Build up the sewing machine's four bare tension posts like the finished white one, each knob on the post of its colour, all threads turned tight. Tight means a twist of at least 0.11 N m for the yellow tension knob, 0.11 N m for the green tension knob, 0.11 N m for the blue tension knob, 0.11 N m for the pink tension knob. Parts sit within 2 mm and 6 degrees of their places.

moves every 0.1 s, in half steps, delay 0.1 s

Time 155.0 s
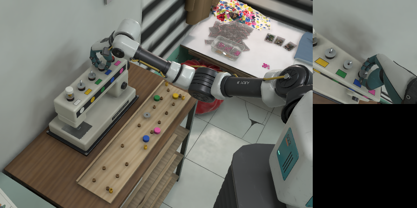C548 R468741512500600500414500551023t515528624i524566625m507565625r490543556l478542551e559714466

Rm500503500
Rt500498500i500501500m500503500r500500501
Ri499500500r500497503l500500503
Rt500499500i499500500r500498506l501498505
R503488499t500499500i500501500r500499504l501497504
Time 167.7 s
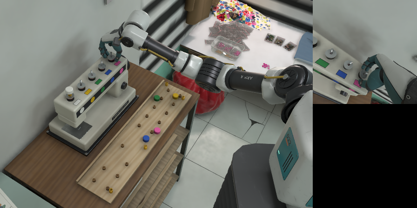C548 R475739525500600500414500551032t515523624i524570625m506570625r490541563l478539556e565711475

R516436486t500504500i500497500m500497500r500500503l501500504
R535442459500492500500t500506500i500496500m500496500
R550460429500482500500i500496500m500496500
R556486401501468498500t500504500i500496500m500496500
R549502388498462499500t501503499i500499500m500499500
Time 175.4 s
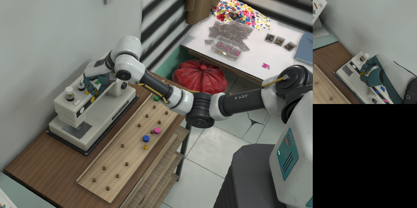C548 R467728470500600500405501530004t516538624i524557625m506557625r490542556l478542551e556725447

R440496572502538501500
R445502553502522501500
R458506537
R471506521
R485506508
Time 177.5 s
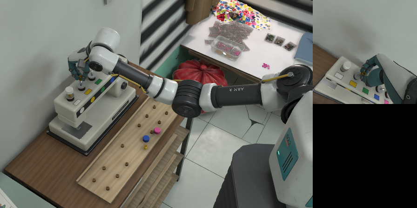C548 R452731485500600500414500551004t515538624i524556625m506557625r490543556l478542551e544711446

hold
R502500496
R503500499
R503502499
R504502497
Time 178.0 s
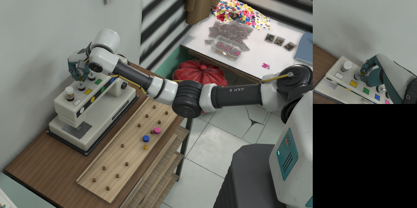C548 R452731485500600500414500551004t515538624i524556625m506557625r490543556l478542551e544711446

R504504497
R502506496
R502508496
R502508496
R504510497
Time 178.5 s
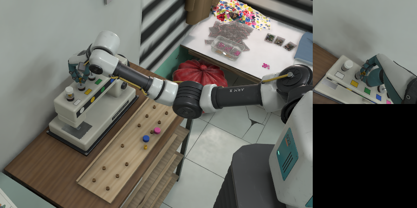C548 R452733485500600500414500551004t515538624i524556625m506557625r490543556l478542551e544712446

R503510499
R503508499
R504506497
R504504497
hold
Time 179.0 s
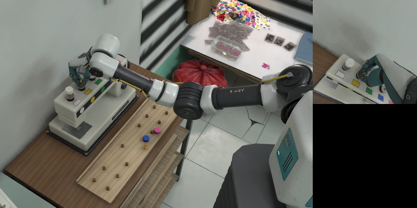C548 R452736485500600500414500551004t515538624i524556625m506557625r490543556l478542551e545713446

R502500496
hold
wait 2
Rt500504499i499497499m500498499
Rt500499500i500499500m500499500
Rt500498500i500502500m500502500
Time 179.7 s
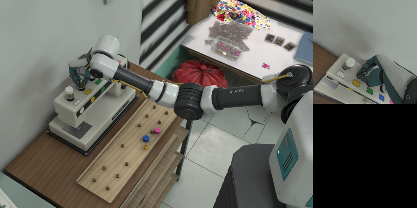C548 R452737485500600500414500551005t515537624i524557625m506557625r490543556l478542551e545714446

Rt500496500i500504500m500504500
Rt500496500i500505500m500505500
hold
R503494499t500498500r500499502l500499501
Rt500498500i500501500r500498504l501498503
R503486499i500501500r500499503l501498506
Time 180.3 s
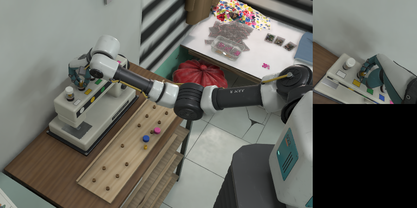C548 R452737485500600500414500551015t515532624i524562625m506563625r490543556l478542551e545714446

R504474497r500499506l500499504
R514460491m500501500
R531452480i499501500r500500504l500500502
R558458467r500500502
R583478453r500500502
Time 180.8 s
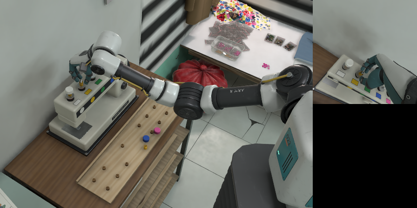C548 R456730483499600500414499551018t515531624i524563625m506563625r490541564l478540557e547716447

R600500446l501500502
R607518446r500500502
R606530447r500499501
R606542449l500499501
R600552451
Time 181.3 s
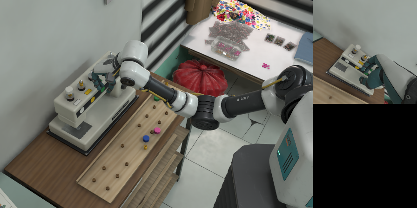C548 R479733471499600501414499551018t515531624i523564625m506564625r490540566l479540559e567733448

R597560456
R591568460
R587578464
R576586467
R567594472
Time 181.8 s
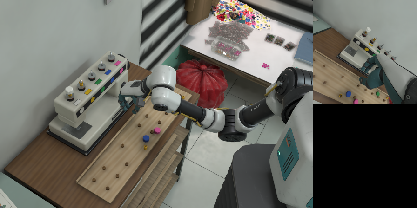C548 R499747463499600501414499551018t515531624i523564625m506564625r490540566l478539560e587743446

R553602476
R544610480
R532606485
R521596491
R512578495
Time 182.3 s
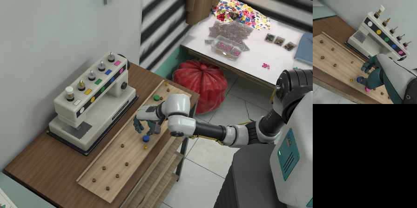C548 R512772458500600500414500551018t515531624i523564625m506564625r490540566l478539560e609748438

R505560496
R502540496
R502526496
R501512498
hold
